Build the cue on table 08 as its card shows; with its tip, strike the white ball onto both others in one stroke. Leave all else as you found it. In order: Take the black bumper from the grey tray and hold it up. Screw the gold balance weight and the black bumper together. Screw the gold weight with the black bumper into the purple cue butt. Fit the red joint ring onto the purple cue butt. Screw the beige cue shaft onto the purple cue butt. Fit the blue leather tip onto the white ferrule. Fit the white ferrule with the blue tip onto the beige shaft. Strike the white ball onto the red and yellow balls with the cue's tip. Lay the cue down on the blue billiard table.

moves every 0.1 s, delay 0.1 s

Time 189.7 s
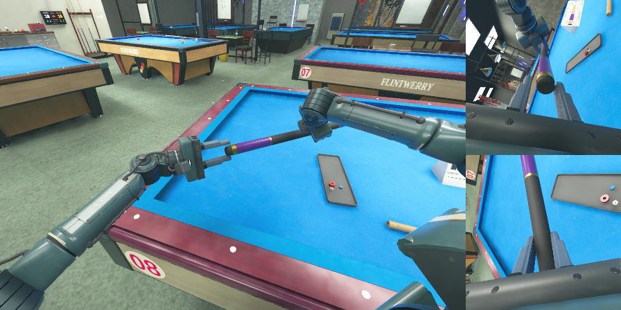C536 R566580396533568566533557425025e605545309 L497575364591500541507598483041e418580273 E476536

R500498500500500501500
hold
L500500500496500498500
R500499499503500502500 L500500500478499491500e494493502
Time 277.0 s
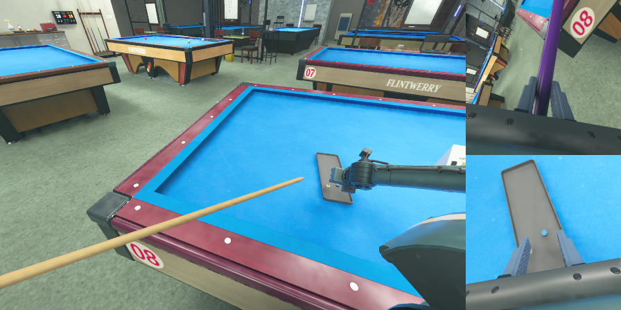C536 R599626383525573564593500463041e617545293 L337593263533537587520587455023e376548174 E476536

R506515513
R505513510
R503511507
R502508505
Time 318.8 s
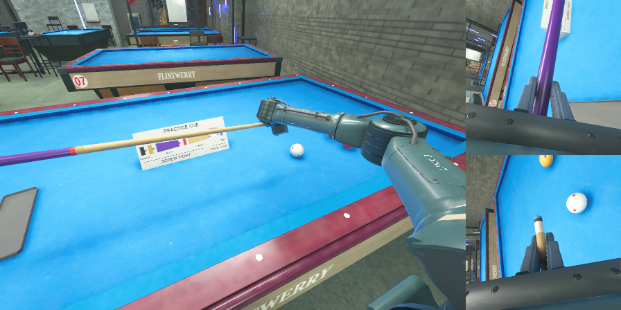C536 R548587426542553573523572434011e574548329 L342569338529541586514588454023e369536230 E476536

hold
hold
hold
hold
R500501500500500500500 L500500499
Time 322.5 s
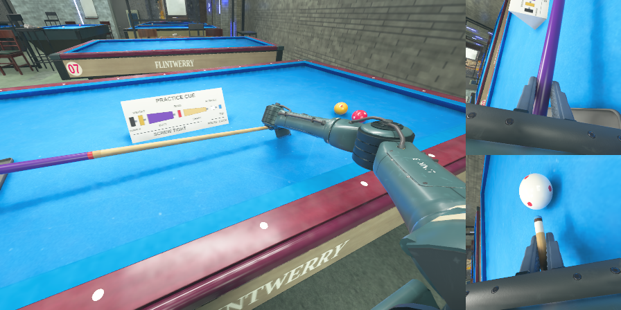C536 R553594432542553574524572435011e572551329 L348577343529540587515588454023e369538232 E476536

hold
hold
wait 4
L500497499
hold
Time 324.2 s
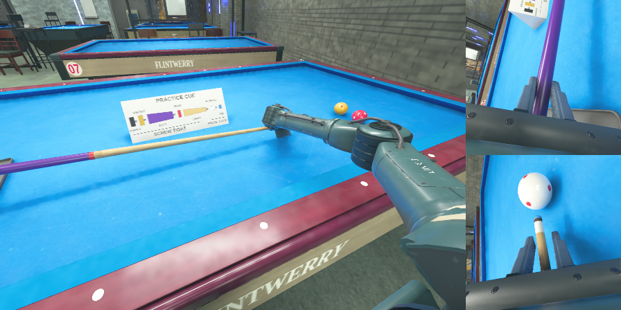C536 R554595433542554574524572434028e571551330 L348577343529540587514588454023e369539232 E476536

R503494495
R504494494 L501499500
R503494495
R502495496
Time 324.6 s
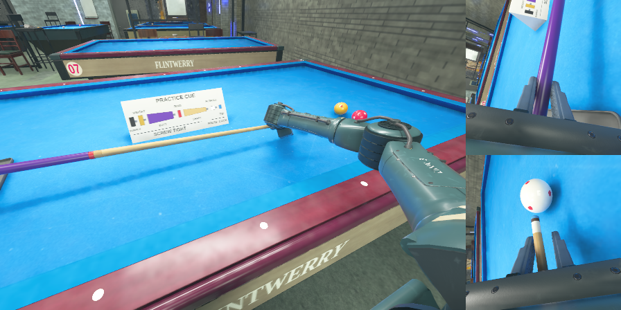C536 R555593431542553574524572434028e574551329 L348577343530540587515588455023e369539232 E476536

L500499500499499502500
hold
R500500500
R500500500500500500472 L500498499500501501500
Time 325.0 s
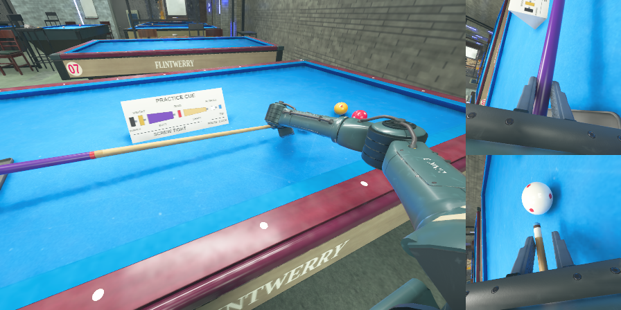C536 R555592430542553574524572434028e576550328 L348577343528541587515588454023e369538231 E476536

hold
hold
hold
hold
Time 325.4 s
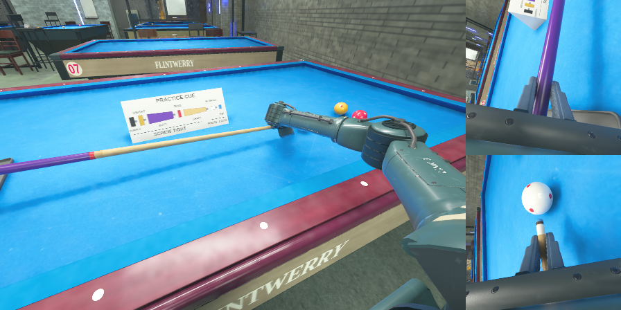C536 R555592430542554573524572434011e576550328 L349577343529540587515588454023e369539232 E476536

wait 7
R496501500 L496499498
R491502500 L492498497499499502500
R485504499500499501500 L487498495
R482505499 L484498493499499502500
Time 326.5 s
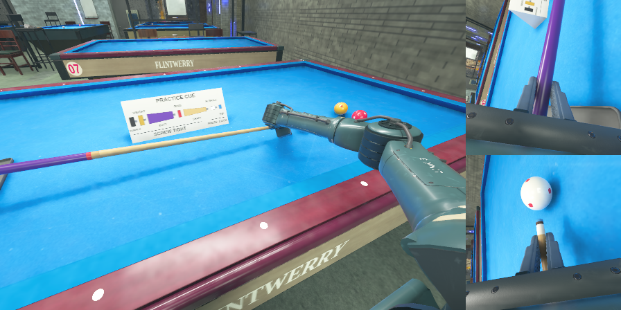C536 R552592430541554573524571434011e574550329 L346577342529541587515588454023e369539232 E476536

R483504499 L485498493499498502500
R489503500 L490498496
R495502500 L495498498500499502500
R500501500500500500500 L499499500
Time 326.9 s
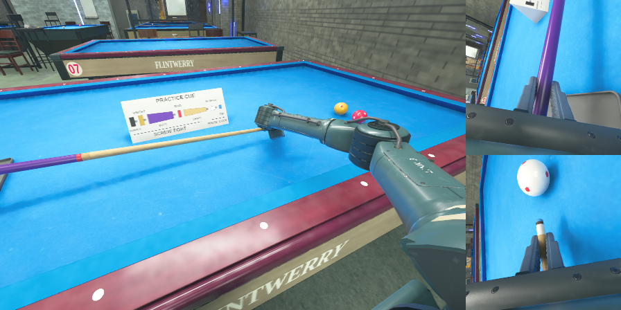C536 R546594430540554574524572434011e570551330 L341576340527541587514588454023e369539233 E476536

R507500502 L506499503
R519501508 L518500509
R547504521 L546502522e499491497
R572506532 L571504532e501487502
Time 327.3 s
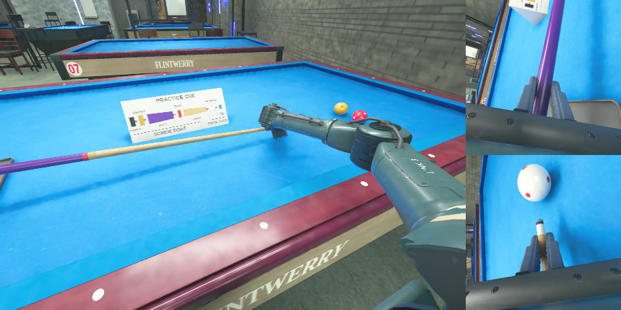C536 R552595432540554574524572434011e571552330 L347577343527541587514588454023e369539232 E476536

R561504525 L560502525e502489505
R527501510 L526500510e501497505
Le500501502
hold
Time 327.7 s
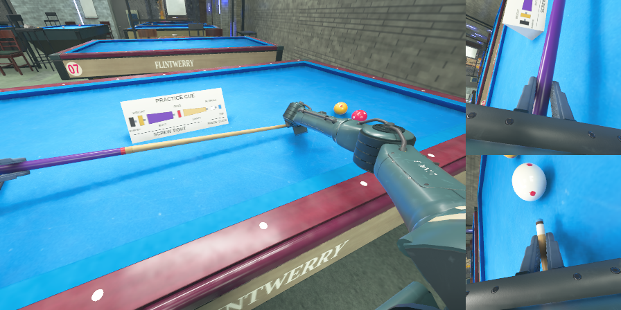C536 R571596440539555574524571434011e572552329 L366579351526542587514588454023e370535233 E476536

hold
L501498499500502501500
hold
hold
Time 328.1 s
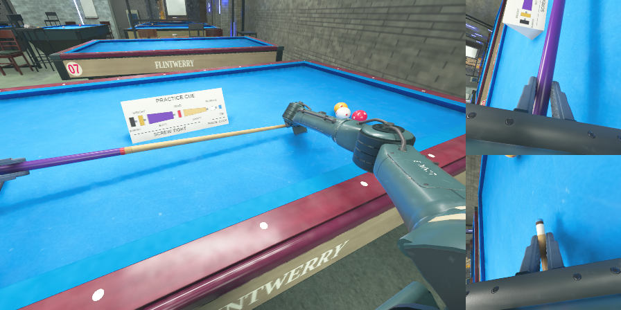C536 R570596440539555574524571434011e572552329 L365579351526542587514588454023e370536233 E476536

hold
L500498499500503500500
hold
R501499500501501499540
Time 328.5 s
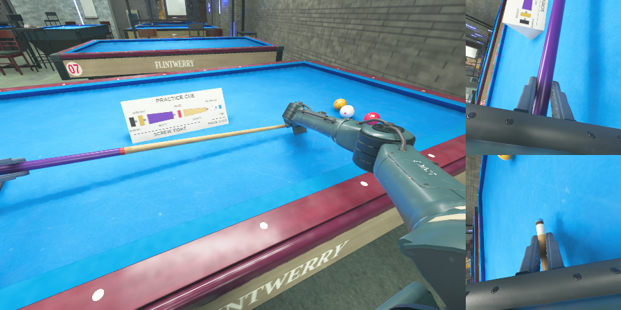C536 R570596440539555574524571434011e572552329 L365579351526542587514588454023e370536233 E476536

R501496498501501499540 L501494496
R501492496500501499540 L501490494
R499485493500500500539 L499484492
R498481491 L499480491500501501500
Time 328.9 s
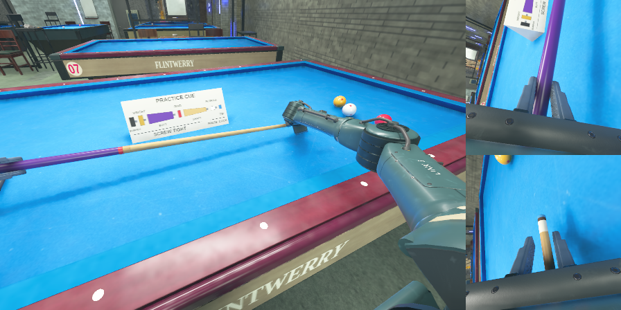C536 R571594439540555574524571434034e574552329 L365576350527541587514588454023e369535232 E476536

R499483491 L499481491
R499487493 L499486493
R503487494 L500492496
R509484492
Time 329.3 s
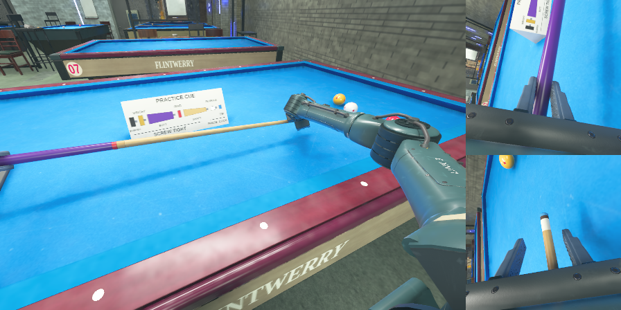C536 R570587436540554574524572435060e579549327 L365570346528541587514588454023e369531228 E476536

R516475485e525487489 L501501497498500500500
R521465478498500499500e532481484 L501504495495498499500
R523460471495500498500 L505507490490498497500
R521461467492499497500 L507511485486500494500
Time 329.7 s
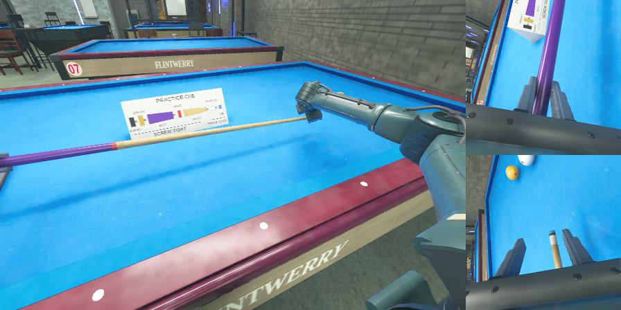C536 R577575429540555573525570433060e589543323 L365571345527545585517585450023e369530227 E476536

R518461463489499495500 L509512481484501493500e501491498
R516461460487499494500 L508514480483500493500e500496498
R514462460486499494500 L508515480482498493500e500498498
R513466462486499494500 L510514480482500492500e500501501
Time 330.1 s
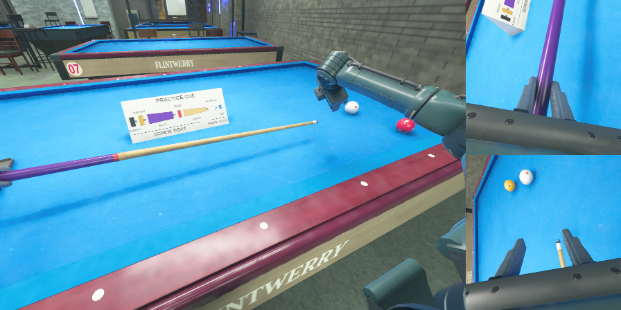C536 R584558413544563564530557424060e600537315 L369577337533560573526568431023e369527227 E476536

R510474471489499495500 L509514480482500492500e500502503
R507482481493500497500 L509514480482500492500e500504503
R503492491 L509514480482499492500e501501504
L509512480483500492500
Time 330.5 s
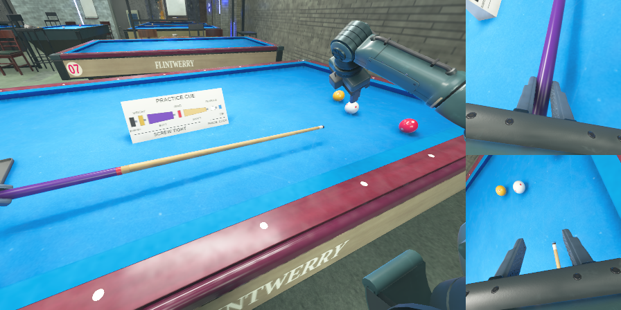C536 R588548402547568556534544417060e603533311 L373584329542572555534544417023e369528227 E476536

R501500500 L509512480483500492500
L509512480482499493500e501504507
L509513481483499494500e501505505
L508513483486500494500e501504507
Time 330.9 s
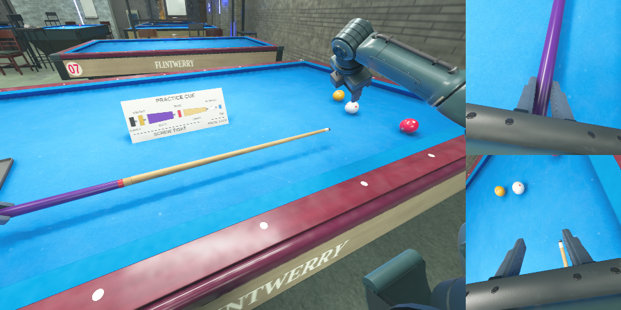C536 R588548402547568555534544417060e603533311 L377589320551578536539516410023e369529230 E476536

L506513487489501495500e502503508
L503514491492500497500e501505507
L501514496e501503504
L500513499
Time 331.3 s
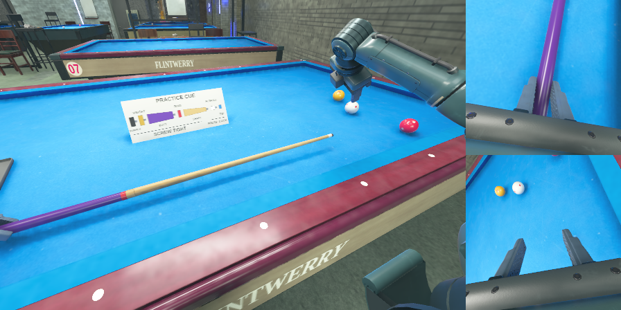C536 R588548402547568555534544417060e603533311 L379596315557578525540500408023e370532232 E476536

L499510499
L500505500
L500502500
L500500500500500499500
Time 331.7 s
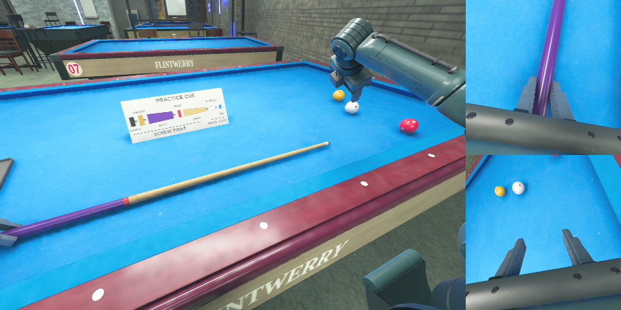C536 R588548402547568555534544417060e603533311 L379600315556579525540501408023e370533233 E476536

hold
hold
L501500500501500498539
hold
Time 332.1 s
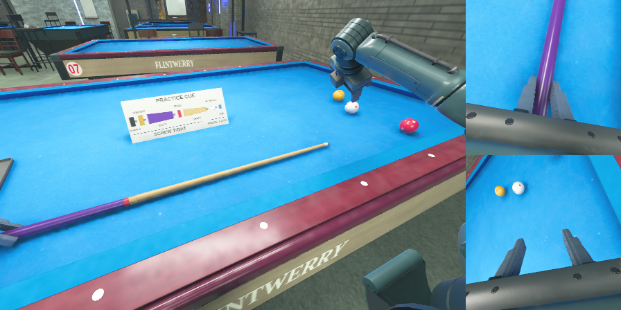C536 R588548402547568556534544417060e603533311 L379600315556579524540500408023e370533234 E476536

hold
hold
hold
hold
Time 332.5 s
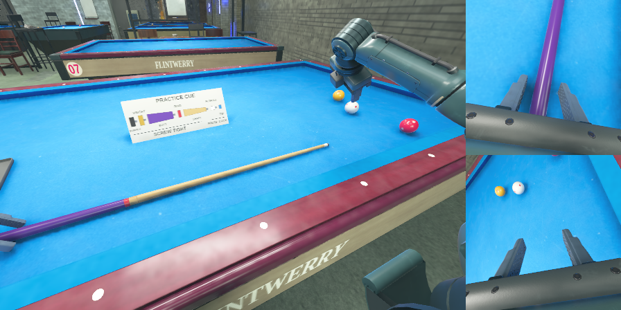C536 R588548402547568556534544417060e603533311 L379600315557578525540500408055e370533234 E476536

hold
hold
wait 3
L499496500
L498491499
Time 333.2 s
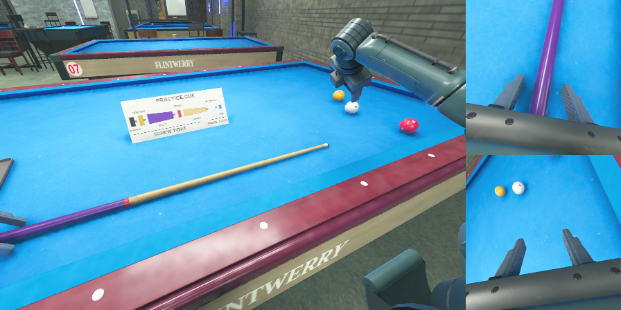C536 R588548402547568556534544417060e603533311 L379600315557578525540500408062e370534234 E476536

L496482498
L496475496
L497469493
L498465489
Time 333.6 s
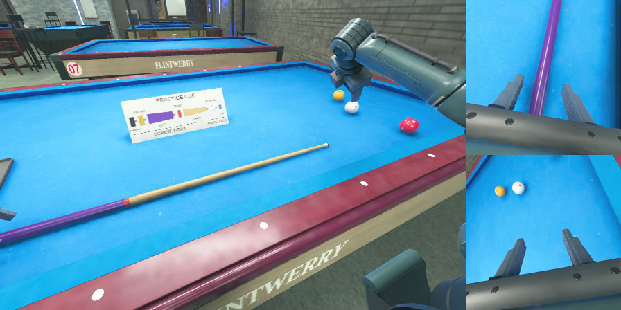C536 R588548402547568556534544417060e603533311 L377591314557578525540500408062e370531232 E476536

L501461484e498484480
L503460481e499483475
L505461480
L505465481
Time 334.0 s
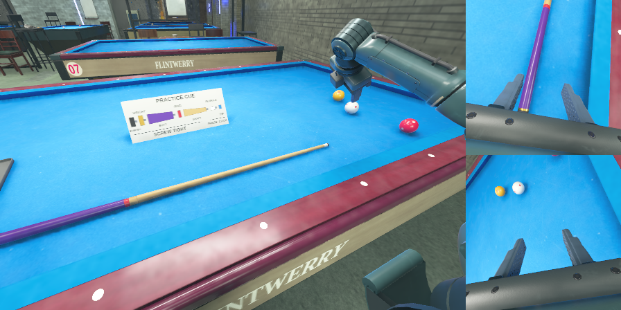C536 R588548402547568556534544417060e603533311 L378575307557578525540501408062e369525223 E476536

L503474486
L502483491
L501492496
L501497499
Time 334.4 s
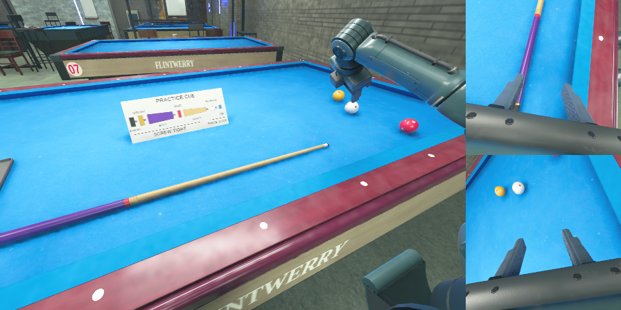C536 R588548402547568556534544417060e603533311 L379565302557578525540501408062e368522216 E476536

hold
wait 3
L499501500
hold
hold
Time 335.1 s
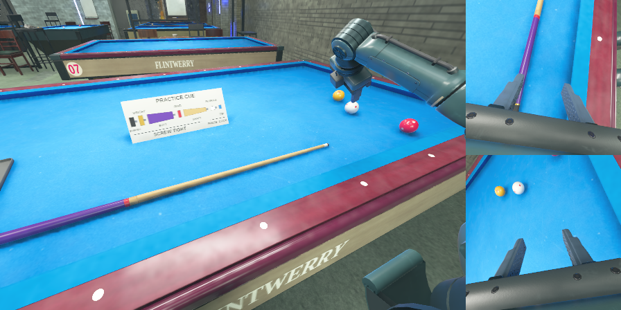C536 R588548402547568556534544417060e603533311 L379565302557578525540500408062e368522216 E476536

L500500501
hold
hold
hold
